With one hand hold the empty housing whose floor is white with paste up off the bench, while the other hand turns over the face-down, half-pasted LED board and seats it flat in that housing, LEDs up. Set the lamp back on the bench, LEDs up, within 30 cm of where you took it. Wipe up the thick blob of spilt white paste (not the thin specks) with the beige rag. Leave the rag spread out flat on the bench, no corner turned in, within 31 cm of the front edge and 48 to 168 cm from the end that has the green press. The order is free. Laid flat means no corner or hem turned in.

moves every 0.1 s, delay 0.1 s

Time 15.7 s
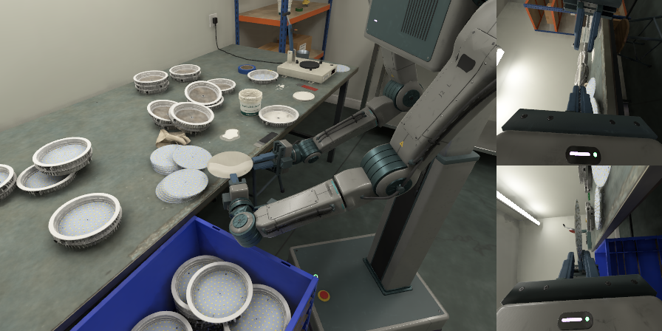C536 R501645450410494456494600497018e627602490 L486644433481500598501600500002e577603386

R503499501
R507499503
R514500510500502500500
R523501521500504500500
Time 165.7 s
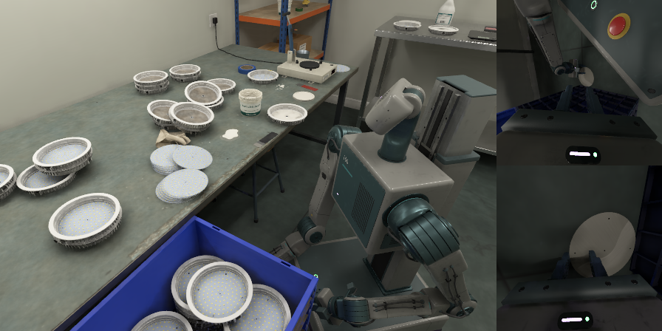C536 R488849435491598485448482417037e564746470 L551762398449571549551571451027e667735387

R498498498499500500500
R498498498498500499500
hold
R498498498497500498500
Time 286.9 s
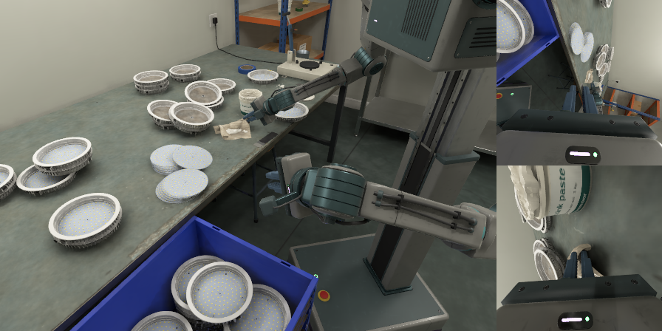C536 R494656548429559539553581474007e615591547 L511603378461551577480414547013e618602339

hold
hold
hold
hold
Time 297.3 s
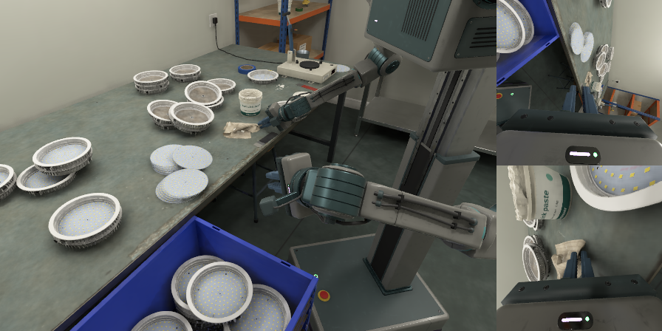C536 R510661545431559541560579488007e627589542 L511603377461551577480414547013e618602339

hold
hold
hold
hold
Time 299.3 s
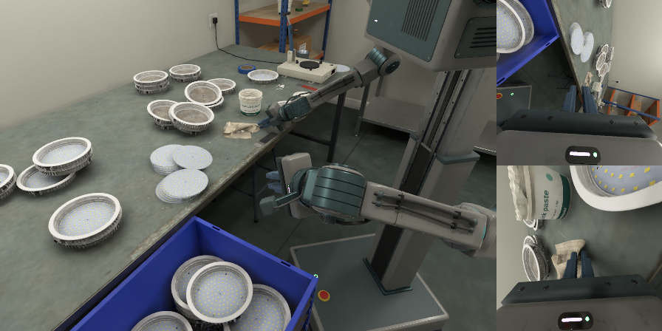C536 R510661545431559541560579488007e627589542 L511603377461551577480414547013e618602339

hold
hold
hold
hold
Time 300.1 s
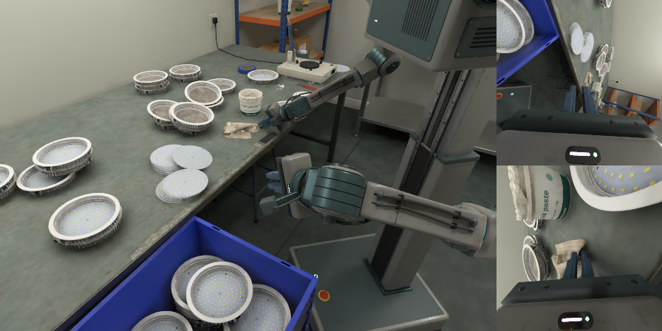C536 R510661545431559541560579488007e627589542 L511603377461551577480414547013e618602339

hold
hold
hold
hold
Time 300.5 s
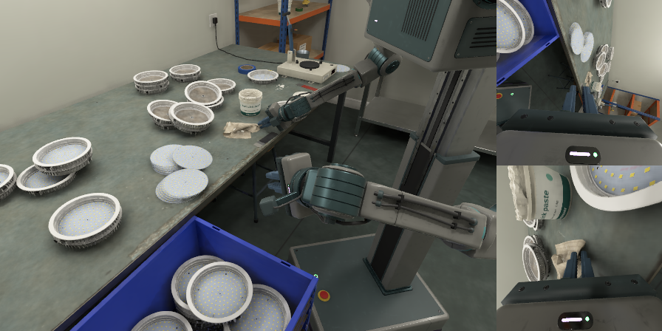C536 R510661545431559541560579488007e627589542 L511603377461551577480414547013e618602339

hold
hold
hold
R499495500499501501500
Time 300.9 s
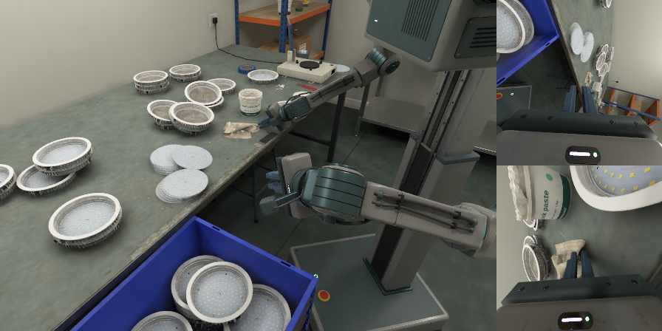C536 R510661545431559541560579488007e627589542 L511603377461551577480414547013e618602339

R498490500497502502500
R495481500495503503500
R493474500493503504500
R491468500492503505500
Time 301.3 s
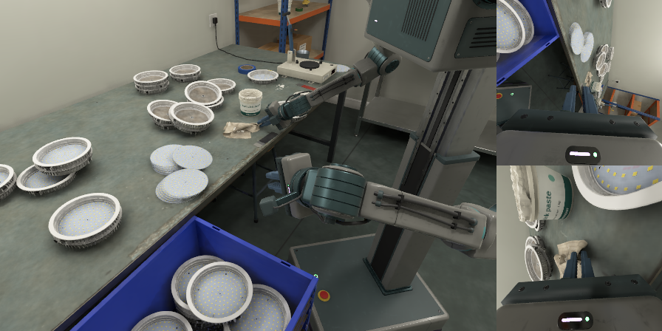C536 R509659545431559541559579486007e627588543 L511603377461551577480414547013e618602339

R489466500493502505500
R488464499494501504500
R486464498496499503500
R486465498497499502500
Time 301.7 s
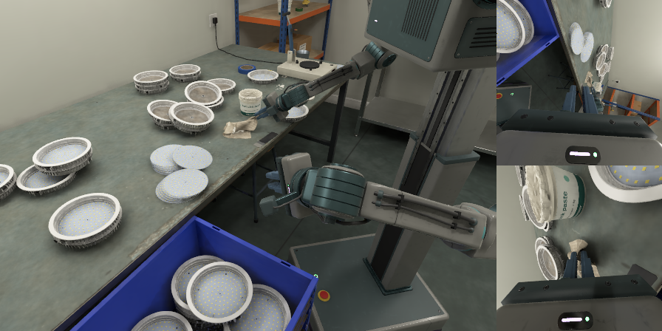C536 R506649545429559538555581478007e625584551 L511603378461551577480414547013e618602339

R487467498497498501500
R490473498498499501500
R492479498498499501500
hold
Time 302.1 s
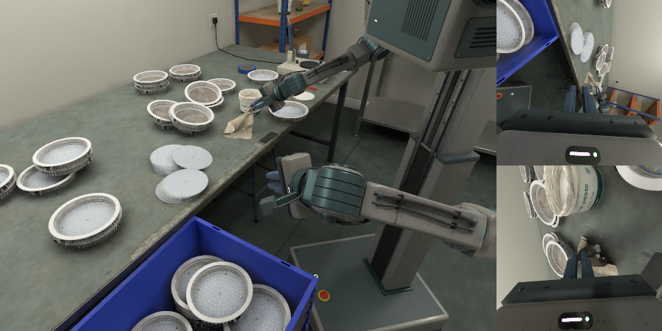C536 R501639544427559535554581476007e621580559 L511603378461551577480414547013e618602339

hold
hold
hold
R501498500
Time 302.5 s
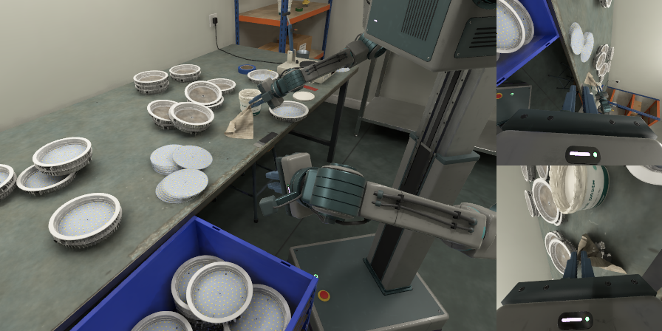C536 R500636544427559534554581475007e620579560 L511603378461551577480414547013e618602339

hold
hold
hold
hold
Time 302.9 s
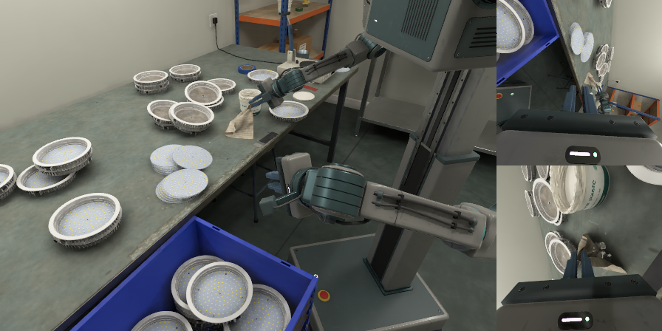C536 R500636544427559534553581475007e620579561 L511603378461551577480414547013e618602339

hold
hold
hold
hold
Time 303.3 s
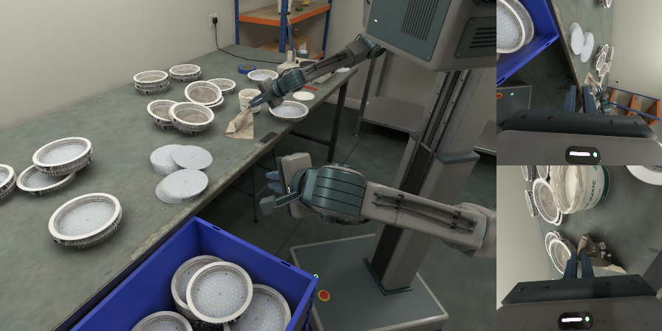C536 R500636544427559534553581475007e620579561 L511603378461551577480414547013e618602339

hold
hold
hold
hold
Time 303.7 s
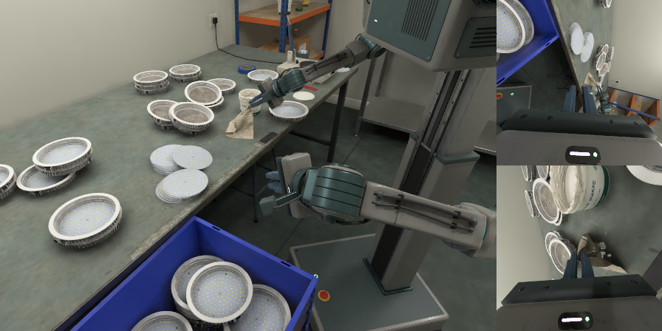C536 R500636544427559534553581475007e620579561 L511603378461551577480414547013e618602339

R499494498
R496489497500500501500
R491479494
R487471492501500502500
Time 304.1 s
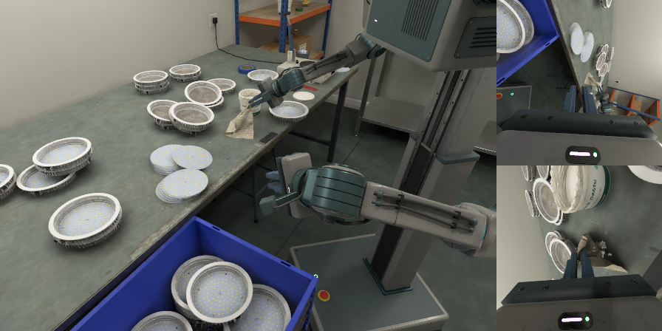C536 R500635544427559534553581475007e620579561 L511603378461551577480414547013e618602339

R483465489
R481462487501500502500
R479462485501499502500
R477463483501499502500
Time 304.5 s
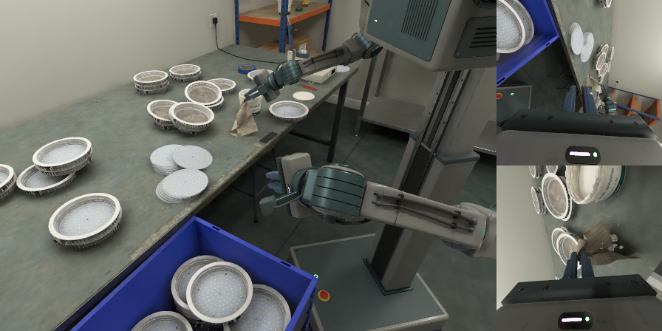C536 R495625541426557535552582475007e615579562 L511603378461551577480414547013e618602339

R475465480501498502500
R474467478501498502500
R473468477501498502500
R473469476501498502500
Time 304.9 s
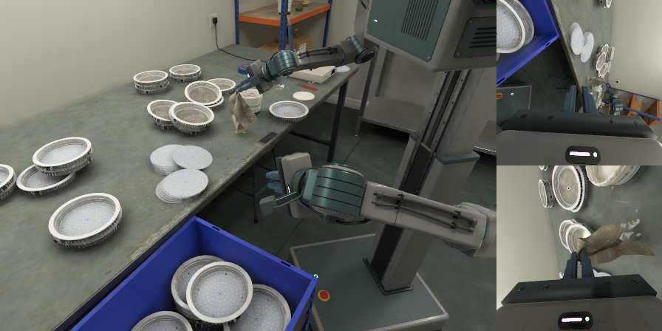C536 R487614535424556534551583477007e608584559 L511603378461551577480414547013e618602339

R473470477501498502500
R475472479501498502500
R480477483
R486482487500498501500
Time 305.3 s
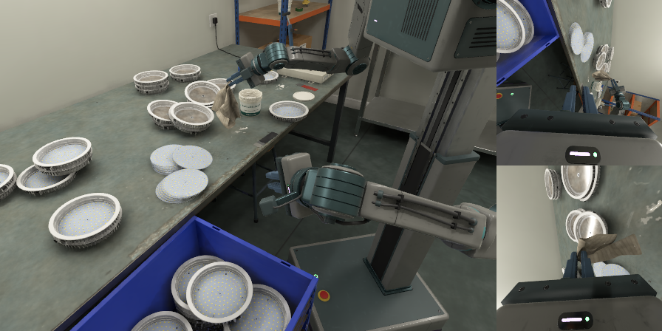C536 R478605527423554533550584479007e600593550 L511603377461551577480414547013e618602339

R492489492
R497493496500499501500
R500497499
hold
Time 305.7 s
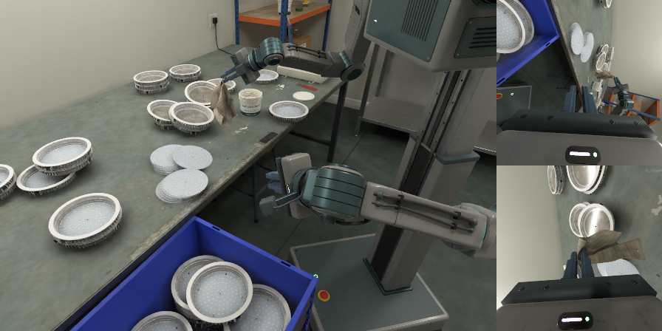C536 R474601524422553532550585480007e596596545 L511603377461551577480414547013e618602339

hold
hold
hold
hold
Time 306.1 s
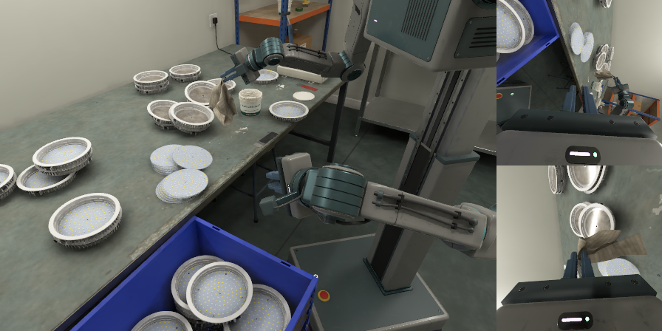C536 R474601524421553532549585480007e596596545 L511603377461551577480414547013e618602339

hold
hold
hold
hold
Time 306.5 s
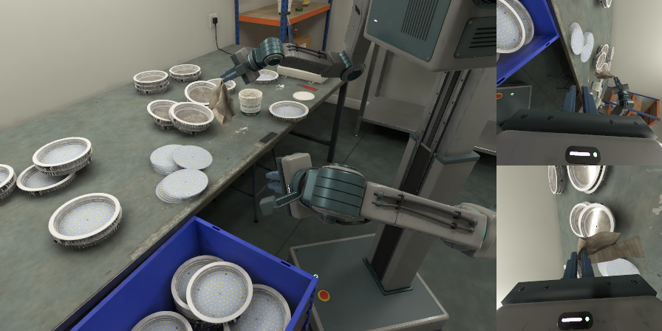C536 R474601524421553532549585480007e596596545 L511603377461551577480414547013e618602339

hold
hold
hold
hold
